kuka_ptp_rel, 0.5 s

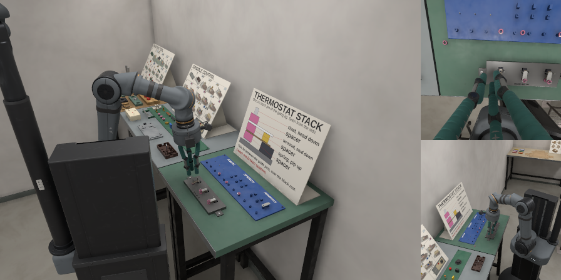R joints -16 115 1 108 -19 78 86, 178 -252 58, 3 -8 -100, -47 -88 6, 19. Torso joints 585. Base. Camera -784 -145 713, 86 -16 -48, -19 -98 -1

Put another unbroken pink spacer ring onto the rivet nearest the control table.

PTP_REL {A1 -0.35, A2 -18.08, A3 9.37, A4 -12.11, A5 -5.10, A6 6.76, A7 -17.24}
